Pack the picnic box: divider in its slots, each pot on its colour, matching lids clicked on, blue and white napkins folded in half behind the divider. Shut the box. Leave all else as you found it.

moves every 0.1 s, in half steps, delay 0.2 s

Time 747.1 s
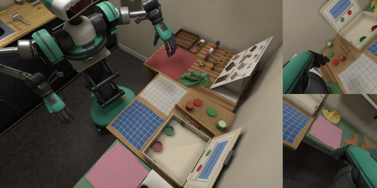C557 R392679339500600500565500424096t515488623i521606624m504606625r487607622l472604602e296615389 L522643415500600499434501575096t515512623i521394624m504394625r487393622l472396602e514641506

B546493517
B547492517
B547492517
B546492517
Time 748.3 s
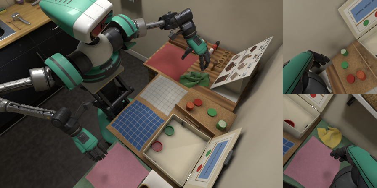C557 R438679297500600500575500433096t515488623i521606624m504606625r487607622l472604602e337615332 L557643389500600499425501566096t515512623i521394624m504394625r487393622l472396602e538641477

B521496508
B516497506
B511498503
B505499502
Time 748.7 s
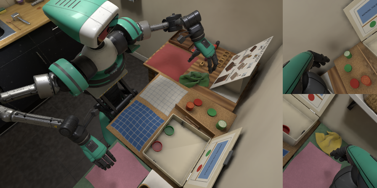C557 R446680290500600500576500435096t515488623i521606624m504606625r487607622l472604602e345615323 L564643385500600499424501565096t515512623i521394624m504394625r487393622l472396602e542641473

hold
hold
hold
hold
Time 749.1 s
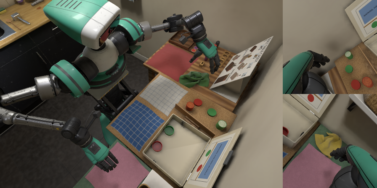C557 R447679290500600500576500435096t515488623i521606624m504606625r487607622l472604602e346615321 L564643384500600499423501564096t515512623i521394624m504394625r487393622l472396602e542641472

hold
hold
Li501500500r500511501l500502501
Li502500500m501500500r500542494l502524507
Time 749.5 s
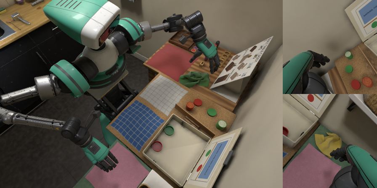C557 R448679290500600500576500435096t515488623i521606624m504606625r487607622l472604602e346615321 L564643384500600499423501564096t515512623i521394624m504394625r487393622l472396602e542641472

Lm502500500r502564467l506554496
Li502500500r503553448l507562468
Lr502525453l504540454
Lr501504475l502513464
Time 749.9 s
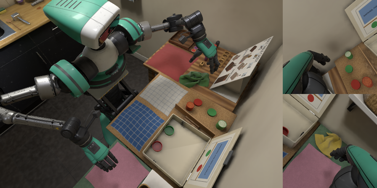C557 R447679290500600500576500435096t515488623i521606624m504606625r487607622l472604602e346615322 L564643384500600499423501564096t515512623i523394624m506394625r489456593l477448599e542641472

hold
Li500502501r500500497l501499494
L500512492500510500500t500494501i500509501m500506500
L499532482498526501500t500489501i500514501m500512500l500500497
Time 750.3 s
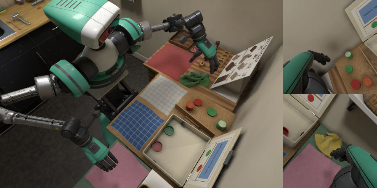C557 R447679290500600500576500435096t515488623i521606624m504606625r487607622l472604602e346615322 L564643384500600499423501564096t515512623i524395624m506394625r490460568l479461563e542641472

L499548473498536501500t500489501i500512500m500512500
L500552473498538499500t500488500i500510499m500512500
L500552471496538499500t500487500i500511500m500512500
L500552471496538501500t500487500i500512500m500512500
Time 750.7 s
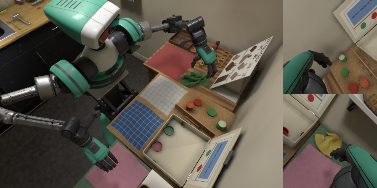C557 R447679290500600500576500435096t515488623i521606624m504606625r487607622l472604602e346615322 L564651380500600499439501580077t515500624i524410625m506407625r490460566l478461560e542645474

L500552471498540501500t500487500i500513500m500512500
L500552471498540501500t500488500i500512500m500512500
L500552471496538501500t500490500i500510500m500512500
L500552471496538499500t500491500i500505500m500507500
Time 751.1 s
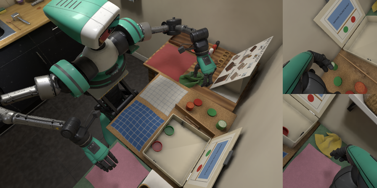C557 R447679290500600500576500435096t515488623i521606624m504606625r487607622l472604602e346615322 L564662373500600497464502593046t515484624i524425625m506422625r490460566l478461560e541649473

L500552471496538499500t500498500i500503500m500505500
L498552471498540501500t500497500m500503500
L500552471498540501500t500500499m500501500
L499552469498538499500t500493499i500504499m500503499r500500498l501500499
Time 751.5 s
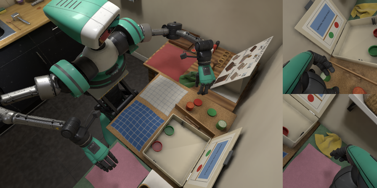C557 R447679290500600500576500435096t515488623i521606624m504606625r487607622l472604602e346615322 L564674366498600496495504600031t515477624i524431625m506431625r490460566l478461560e542654469

L500552471496538499500t500498500i500501500m500501500r500500499l501500500
L500552471498538501500t500497500i500502500m500502500l500500499
L500552471498540501500t501493499i499503500m500504499r500499498l500500498
L499552469498540499500t500501500i500499500m500499500r500500501l500500501e503516451
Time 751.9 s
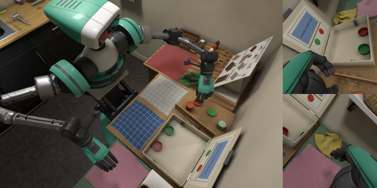C557 R447679290500600500576500435096t515488623i521606624m504606625r487607622l472604602e346615322 L564685360497600495523506597026t515474624i524433625m506432625r490460565l479461559e542660461

L500552471498538499500r500500501l500500501
L500550471498538499500
L500550471498540501500
L500550471498540501500
